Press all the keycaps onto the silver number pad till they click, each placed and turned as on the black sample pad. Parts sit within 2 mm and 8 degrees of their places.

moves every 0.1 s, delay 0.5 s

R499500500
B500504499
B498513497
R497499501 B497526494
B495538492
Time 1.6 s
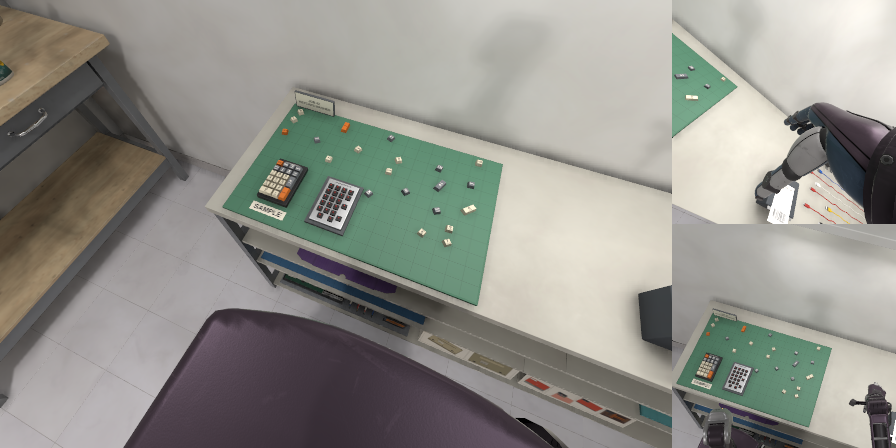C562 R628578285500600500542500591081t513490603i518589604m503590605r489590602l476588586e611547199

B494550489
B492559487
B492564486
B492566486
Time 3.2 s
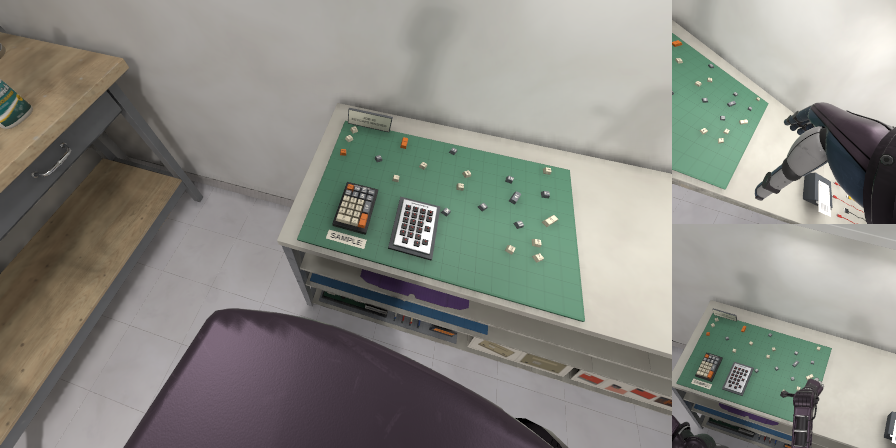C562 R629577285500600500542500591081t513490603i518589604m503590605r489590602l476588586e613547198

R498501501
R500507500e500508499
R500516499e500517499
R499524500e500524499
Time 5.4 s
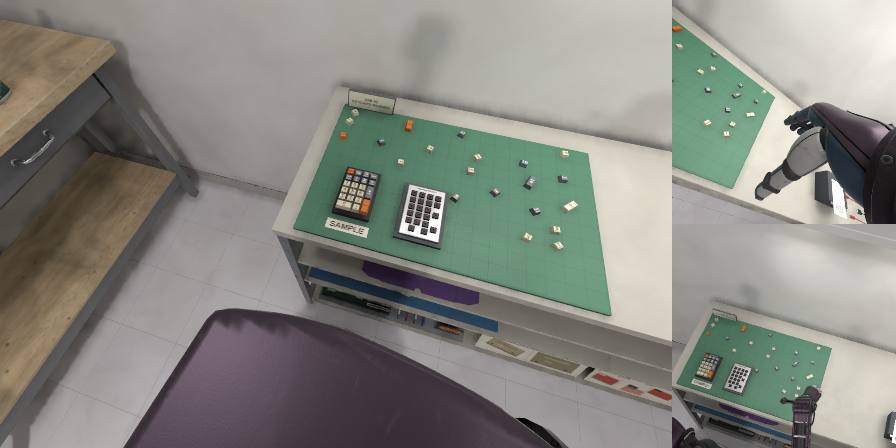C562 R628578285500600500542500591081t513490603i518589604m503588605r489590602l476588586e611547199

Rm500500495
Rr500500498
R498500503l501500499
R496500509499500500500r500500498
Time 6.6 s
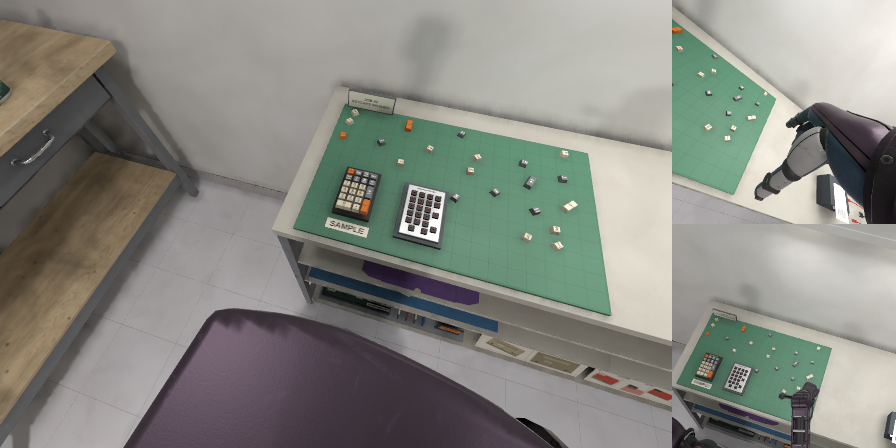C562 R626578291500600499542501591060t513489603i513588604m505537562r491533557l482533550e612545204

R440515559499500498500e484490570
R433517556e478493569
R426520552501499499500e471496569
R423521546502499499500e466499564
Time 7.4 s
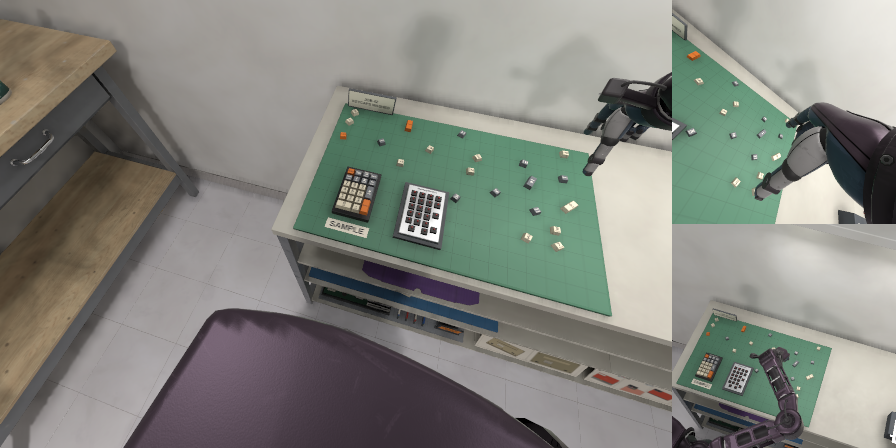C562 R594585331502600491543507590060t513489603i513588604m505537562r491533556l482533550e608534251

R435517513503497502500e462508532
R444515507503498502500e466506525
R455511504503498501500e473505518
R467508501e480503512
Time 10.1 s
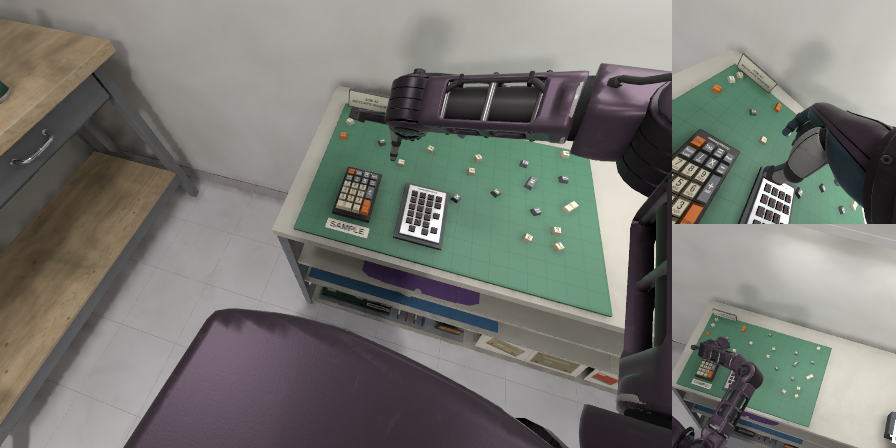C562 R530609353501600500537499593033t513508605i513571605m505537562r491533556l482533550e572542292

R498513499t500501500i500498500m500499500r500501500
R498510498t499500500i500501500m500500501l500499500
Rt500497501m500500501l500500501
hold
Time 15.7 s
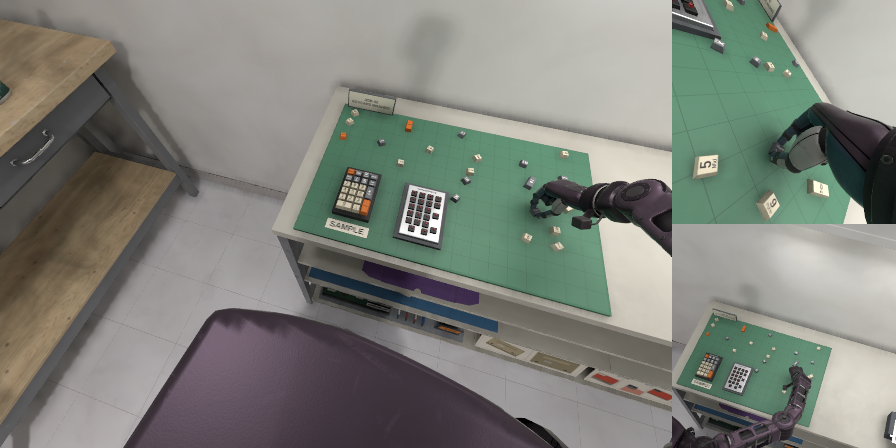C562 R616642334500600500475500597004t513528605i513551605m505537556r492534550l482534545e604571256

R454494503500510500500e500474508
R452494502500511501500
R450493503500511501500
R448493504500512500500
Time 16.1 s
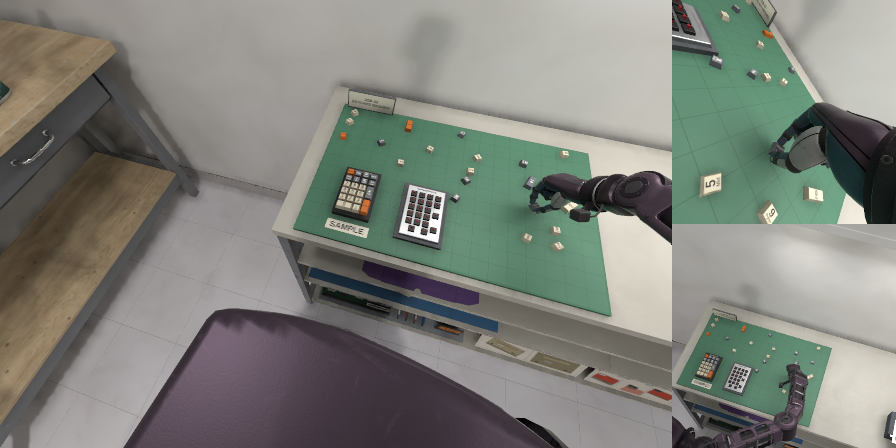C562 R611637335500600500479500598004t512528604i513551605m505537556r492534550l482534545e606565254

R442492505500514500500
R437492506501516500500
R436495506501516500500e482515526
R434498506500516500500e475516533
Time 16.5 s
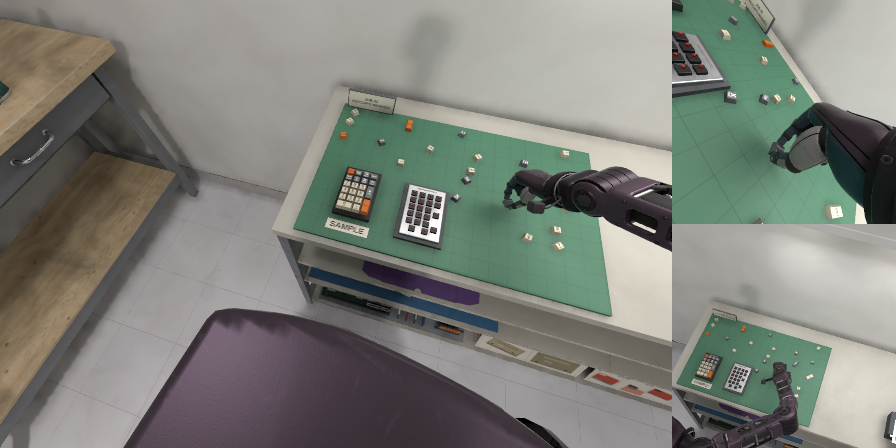C562 R594634336500600500492500600004t512528604i513551605m505537556r492534550l482534545e607556257

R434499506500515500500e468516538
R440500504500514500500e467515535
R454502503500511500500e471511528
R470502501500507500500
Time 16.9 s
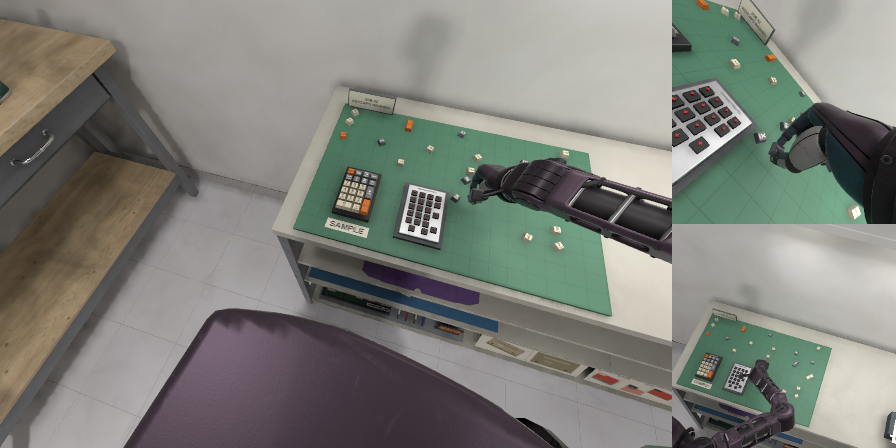C562 R572632338500600500511500599004t512528604i513551605m505537556r492534550l482534545e604559261

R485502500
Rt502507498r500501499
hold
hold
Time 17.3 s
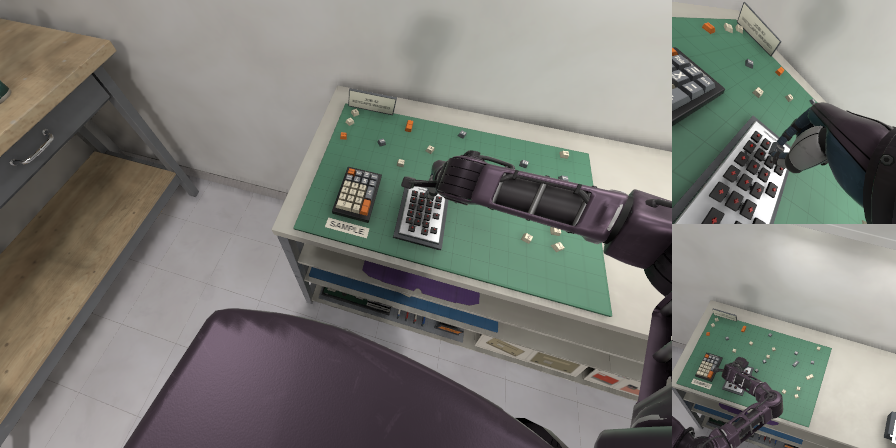C562 R549632339500600500530500595004t512528604i513551605m505537556r492534550l482534545e593566274

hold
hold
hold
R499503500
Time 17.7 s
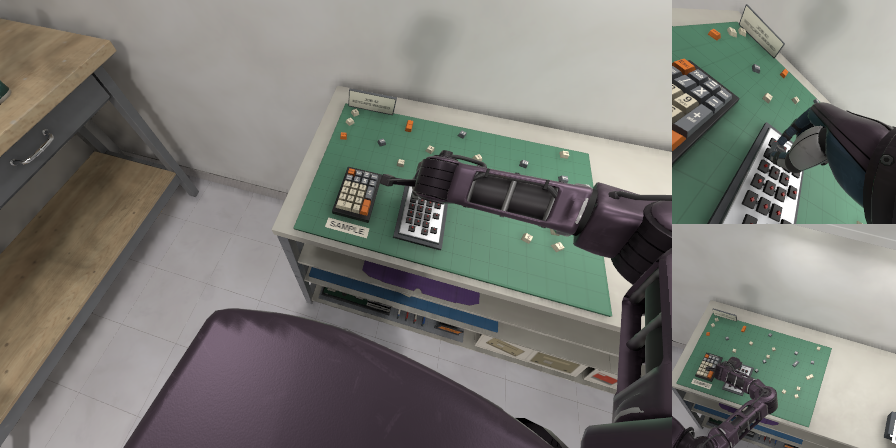C562 R543632340500600500534500594004t513528604i513551605m505537556r492535550l482534545e588568279

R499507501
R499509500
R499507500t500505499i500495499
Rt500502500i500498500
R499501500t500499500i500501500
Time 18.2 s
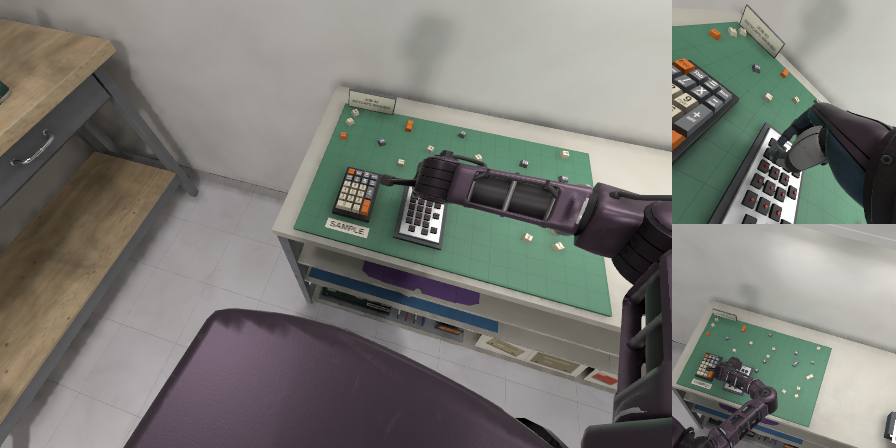C562 R543632340500600500534500594004t514528604i513551605m505537556r492535549l482534545e588568279

R499500500t500497500i500503500
Rt500496500i500504500
hold
Rt500497500i500502500m500500501r500500501l500500501
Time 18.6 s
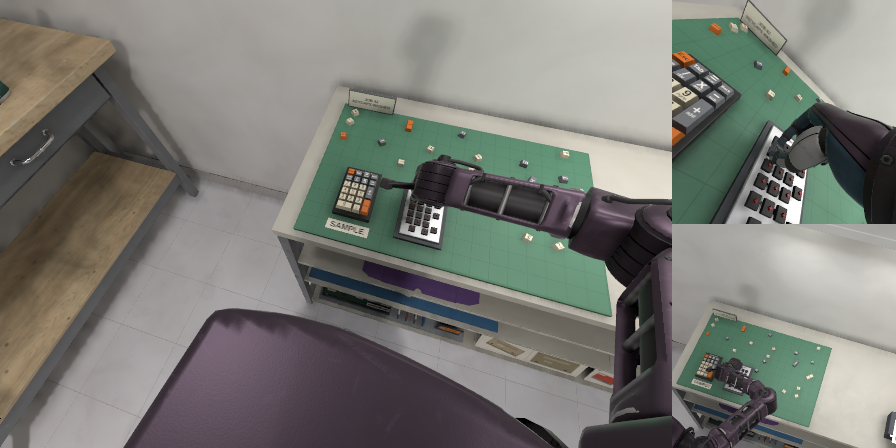C562 R543636340500600500534500594004t514528605i513551605m505537556r492535549l482534545e587569278

Rm500500502
Ri500501500r500500502
Rm500500502l500500501
Rm500500502r500500502l500500501
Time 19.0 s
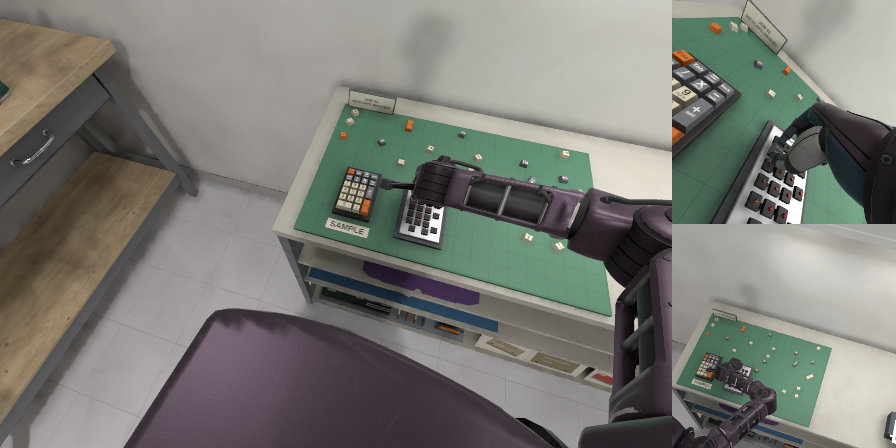C562 R544636340500600500534500594009t513524605i513555606m505537556r492535549l482534545e587570278

Rl500500501
R498496499499500500500r500499501
R498490497497500501500m500500501r500499501l501499502
R498487494495500502500m500500502r500500501
R497491488492501503500t499500500r500500502l501499502
R497496488491500503500m500500502
R497500492l500500501
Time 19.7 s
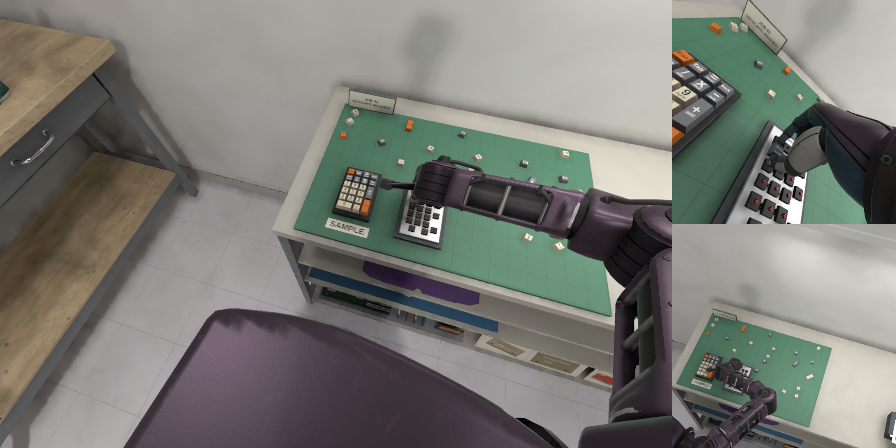C562 R544636340500600500534500594012t513522605i513556606m505537559r492535552l482534547e587570278

R498503498r500500501l500500501
R499507499
R499508500m500500501
R499508500
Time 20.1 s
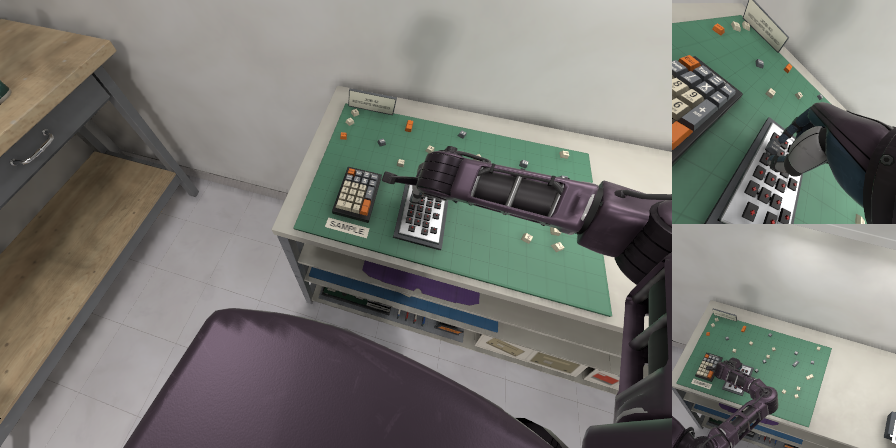C562 R543632337497600492534508594012t513522605i513556606m505537561r492534554l482533549e588567278

R499508499i499502500
hold
Ri499504501
Ri499505501
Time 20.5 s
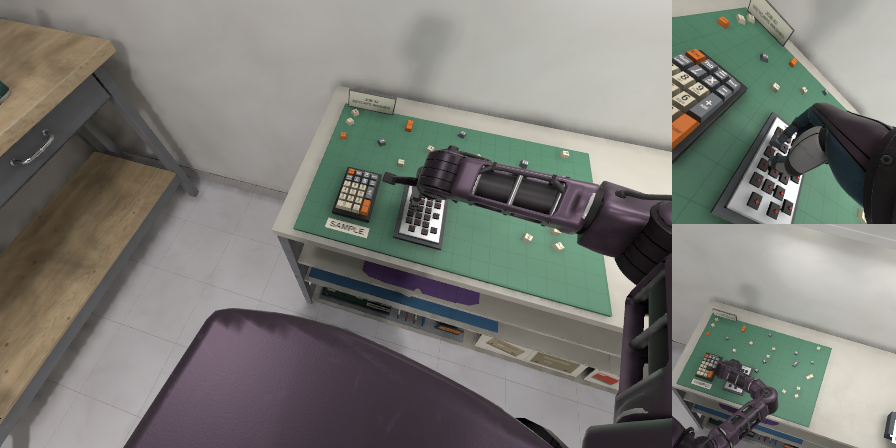C562 R543633336496599489533512594011t512522605i513555605m506536562r492534555l482533550e588567278

hold
R499507498i499506502
R499508498
R499509498i498506502
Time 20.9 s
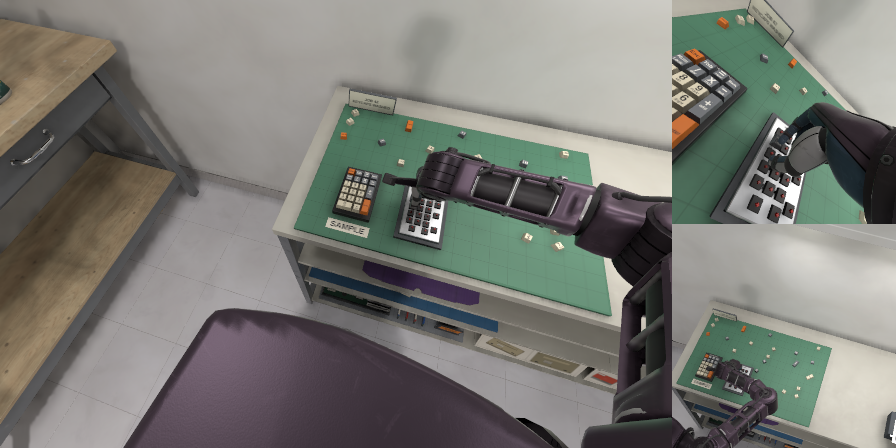C562 R543634337496599490533511594010t512522605i513554604m506536563r492534555l482533550e588568279

R499510498i498507502
Ri499508502
hold
Ri499509502
Ri499510502
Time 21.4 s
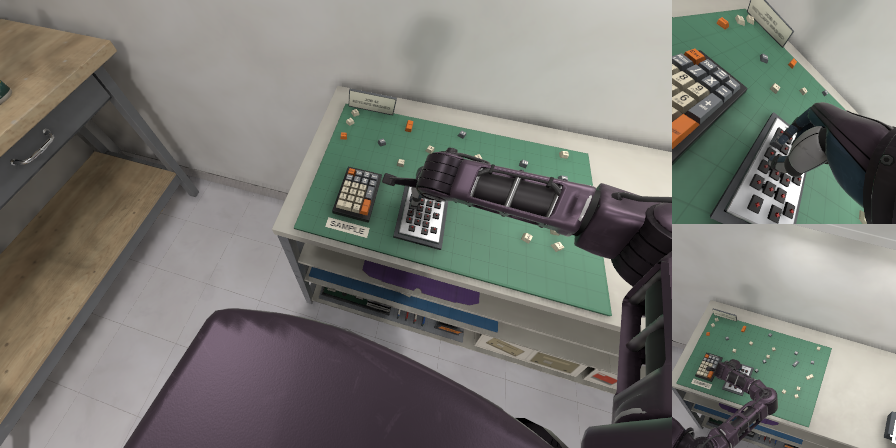C562 R543634337496599490533510594011t512522605i513554605m506537563r492534555l482533550e588568279

R499505498
R500497498i499511502e501492502
R504493501499498499500i499510501e505489499
R512493506503493499500i499509500
R524496512505485498500i500497499
R537499518507477499500i500493499
R546500523506471499500i501493499
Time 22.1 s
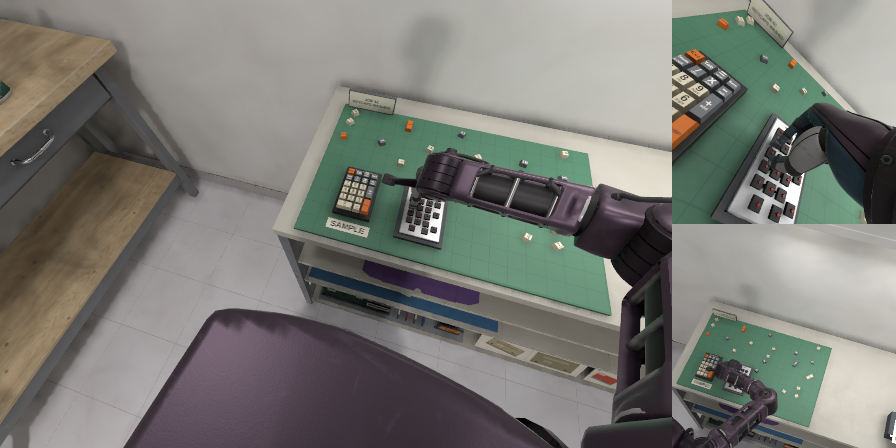C562 R543634337496599491534510594011t512522605i513555605m506537563r492534555l482533550e588568279

R549500525505469500500
R546501524504471500500e506480498
R538502521503476500500i500499500e499484504
R533503519502480500500e495499506
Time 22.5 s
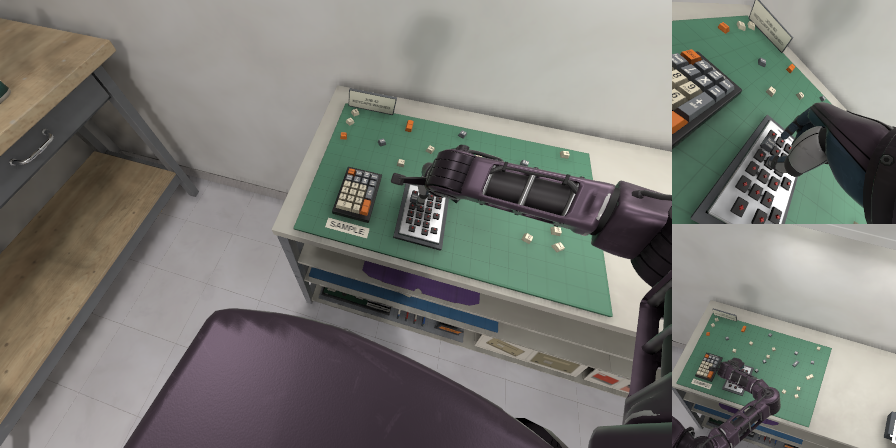C562 R547632338498600493525508597016t512522605i512564606m506537563r492534555l482533550e591565276

R529504517501482500500e493519504
R526505514501484500500e492530502
R520505510500486500500e489528504
R511503505500491500500
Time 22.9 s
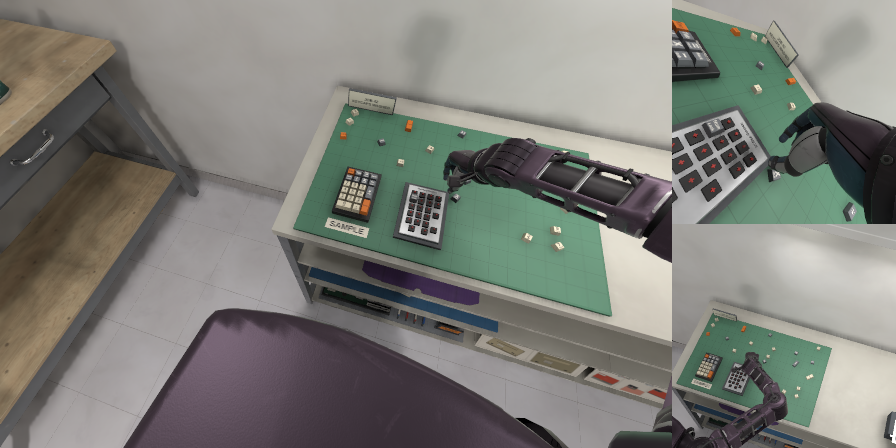C562 R565633347500600498486502599012t512522605i513557605m506536563r492534555l482533550e597560271

hold
hold
hold
hold
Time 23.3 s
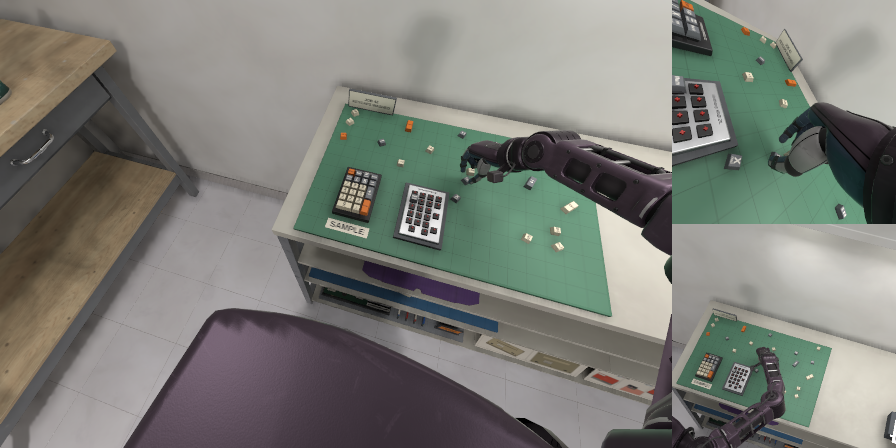C562 R577634354500600500463500593012t512522605i513557605m506536563r492534555l482533550e594564273

R499500500
hold
hold
hold
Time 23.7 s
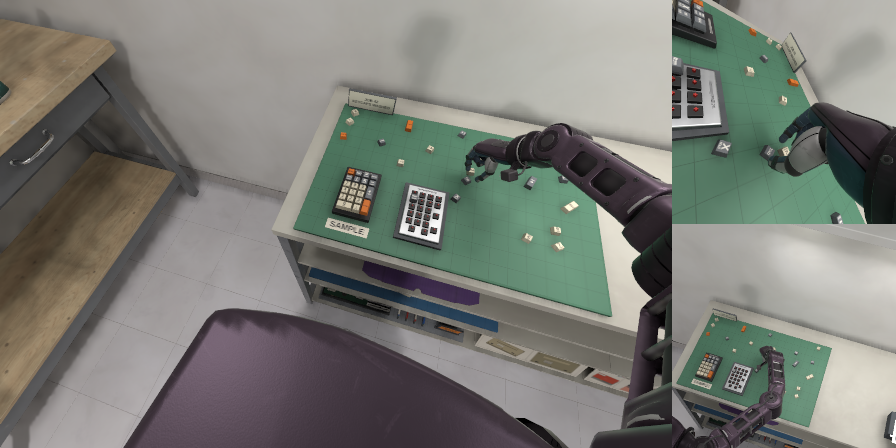C562 R580635356499600500456500590012t512522605i513557605m506536563r492534555l482533550e592568274

R498509501
R497519502
R497520501
R498513500t500506500i500495500
R499505500501500499500
R499502500t500506500i500495500
Rt500506500i500494500
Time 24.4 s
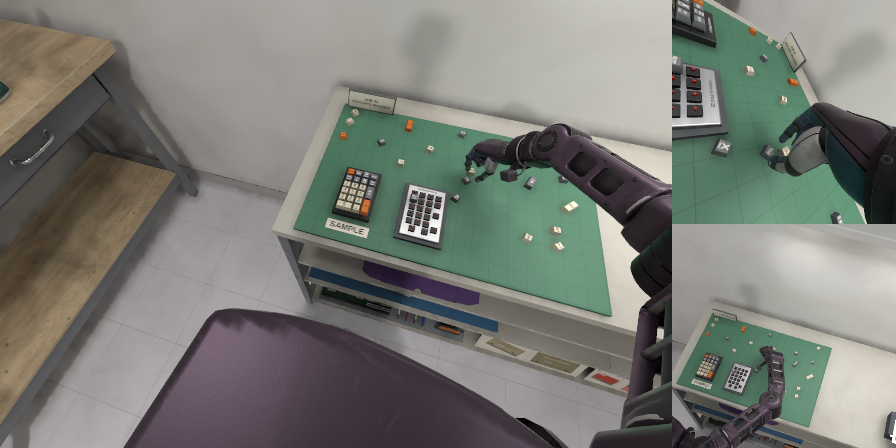C562 R580636356500600500456500590012t512522605i513557605m506536563r492534555l482533550e592569274

Rt500503499i500497499
Rt501507498i501493498m500500498r500500498l500500498
Rm500500497
Rt501509498i501492498r500500497
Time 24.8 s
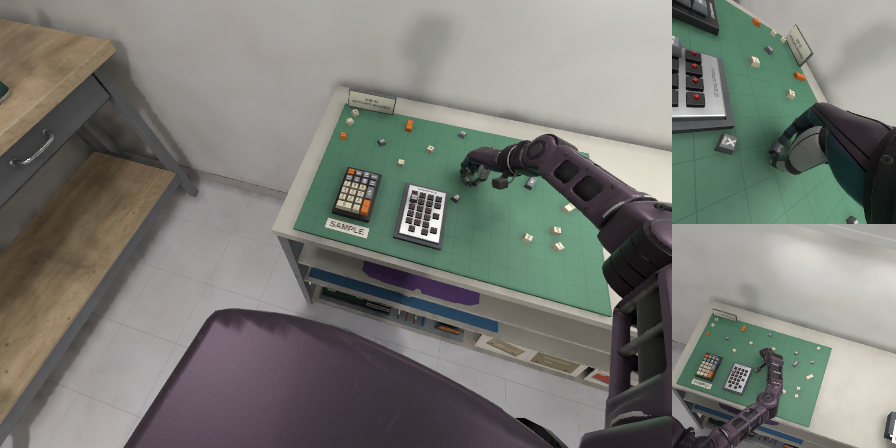C562 R580642357500600500456500590007t512526605i513554606m506536563r492534555l482533550e589573275

Rm500500497l500500498
hold
R499494499m500500497r500500498l501501498
R499485499
R495480498500497500500
R488483495500492500500
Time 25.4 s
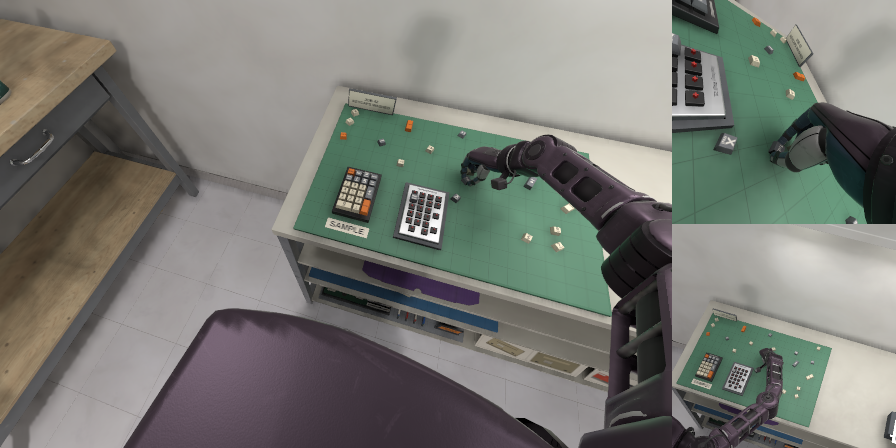C562 R580642357500600501456500590004t512528605i513552606m506537560r492534553l482533548e589573276

R478486491500485500500m500500499r500501499l500501499
R468485486500477500500
R461486483500471500500e502495500
R458491482500468500500
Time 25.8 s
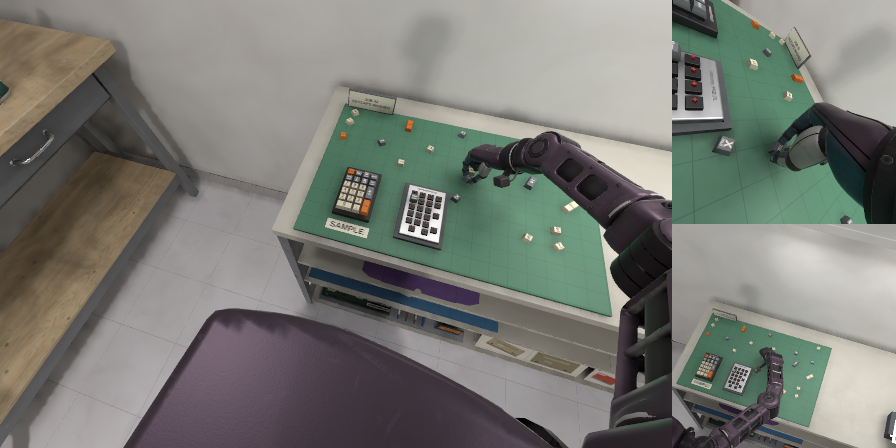C562 R580639357500600501456500590004t513528605i513552606m506537557r492534551l483534546e590572275

R456496481499467500500
R456499482499468500500
R462501484499472500500
R470502487500478501500
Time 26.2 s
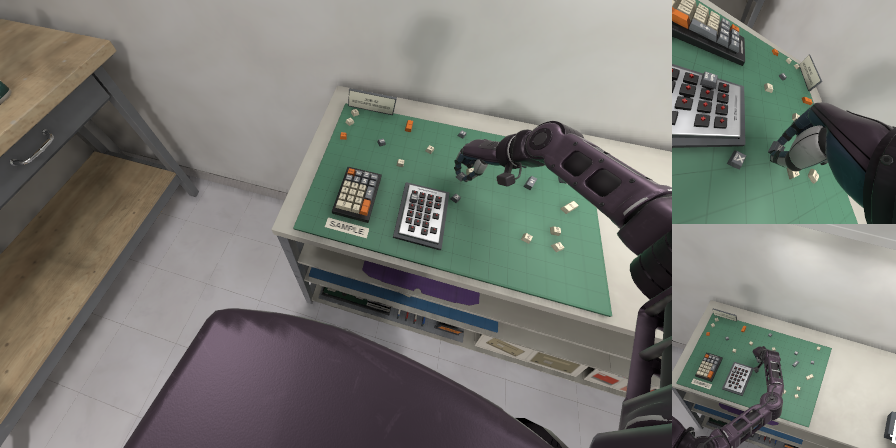C562 R571633353500600501437500577004t513528605i513552606m506537556r492535550l482535545e592569273

R481502491500486501500
hold
R497500499500498500500
hold
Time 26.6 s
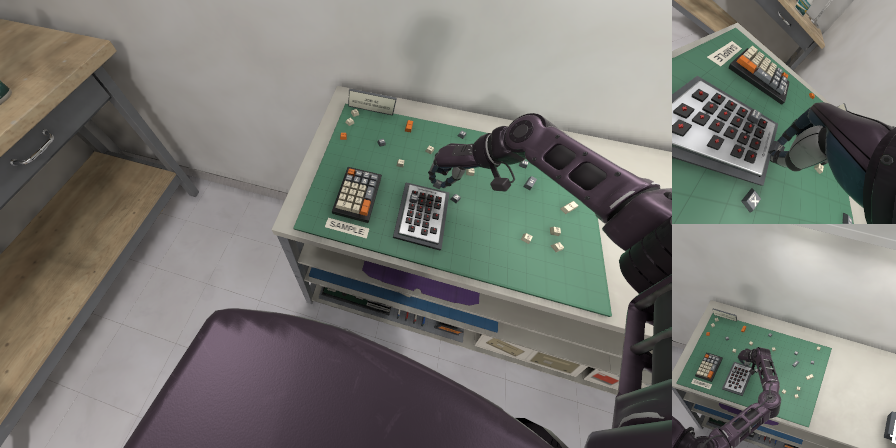C562 R557632347500600500413500549003t513528605i513552606m506537556r492535550l482535545e591569275

hold
hold
hold
hold
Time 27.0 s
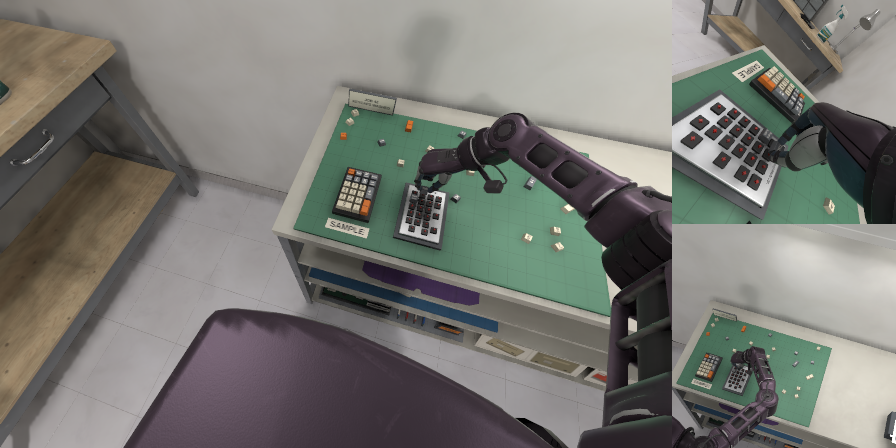C562 R549633343499600501404499528003t513528605i513552606m506537556r492535550l482535545e588571277

R499504499
R500507499
R500508499
R499506500500500499500t500506498i501494498
R499504500t500502500i500498500
Rt500499500i500501500
Rt500497500i499503500
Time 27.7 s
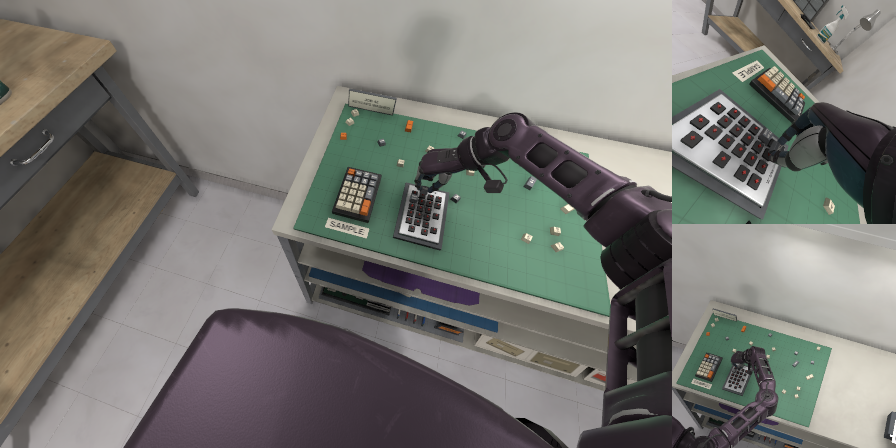C562 R549633343499600501404499528003t513528605i513552606m506537556r492535550l482535545e588572277

Rt500495500i499505500
Rt500493499i500506499m500500502r500500502l500500501
Rt500493499i500503499r500500503
Rt500493499l501498503
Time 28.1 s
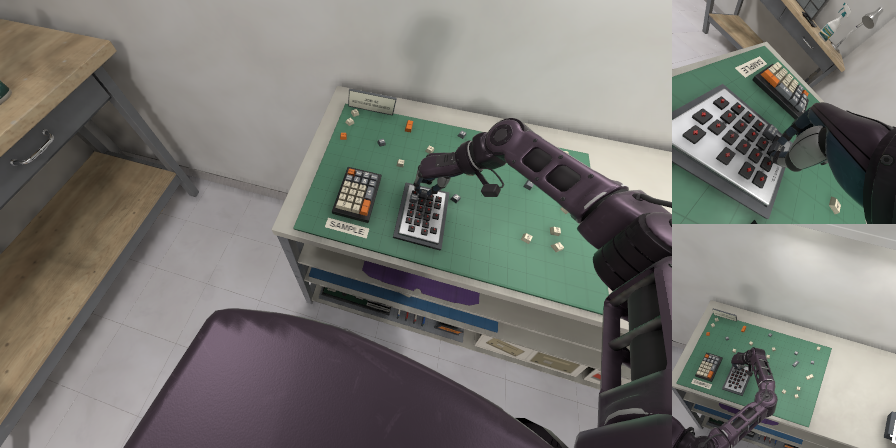C562 R550636343500600500404500528004t512528605i513552606m506537556r492535550l482535545e587573277

Rt500497500m500500502
R498500500t500501500r499500502l500499503
Ri500499500
Rt500502500m499500502
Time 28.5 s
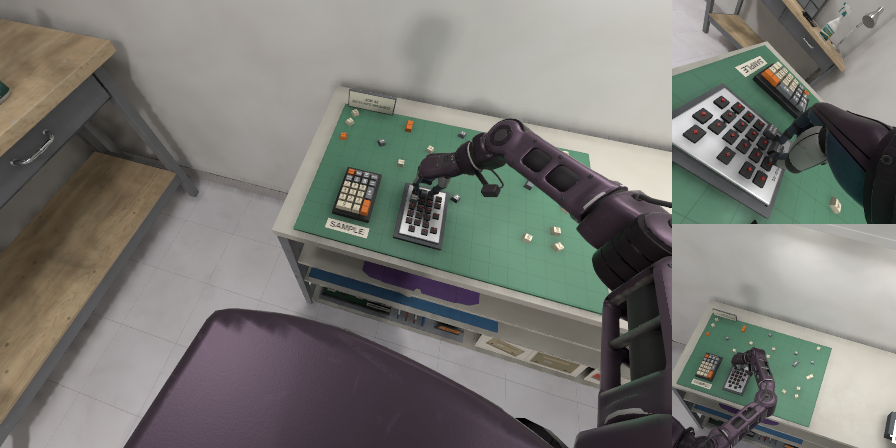C562 R550636343500600500404500528008t513525605i512555606m506537556r492535550l482535545e587573277

Rr500499501l500500501
Ri500500501
R499500499m500500502
hold
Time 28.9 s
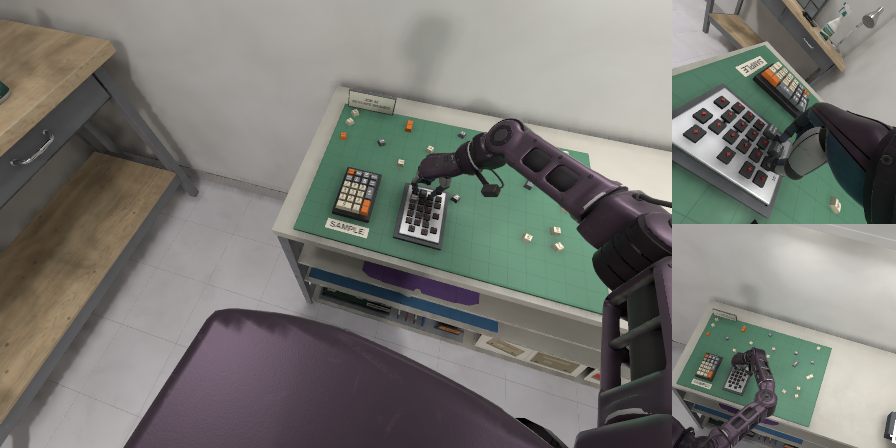C562 R550636343500600500404500528015t512520604i513557605m506537559r492535553l483533548e587573277

hold
hold
R500494499499500498500e502492502
R502489499498500496500e503486503
R507487499498500492500
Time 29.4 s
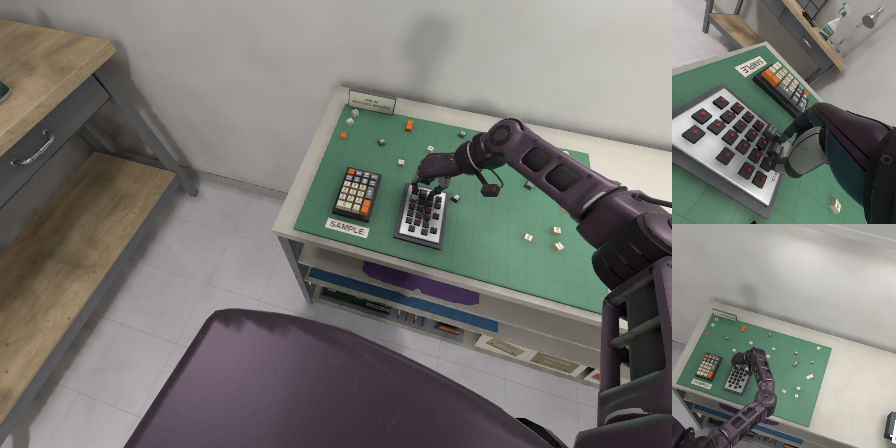C562 R550636343500600501404500528013t513521604i513557606m505536561r491534555l482533550e587573278

R511492497497500490500
R509497497
R504502498
R500505500500500499500
R498507500
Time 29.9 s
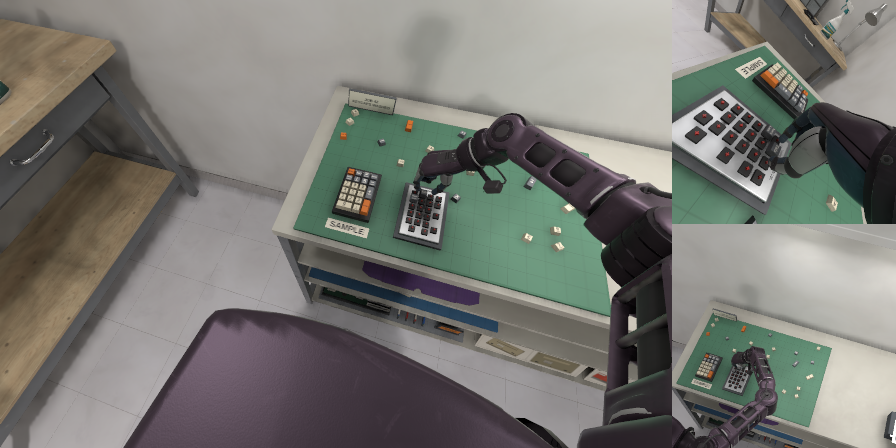C562 R550633343503600499404503528013t513521604i513557606m505536562r491534555l482533550e587570278

R498508500
R499509499
Ri499502500
Ri499503500
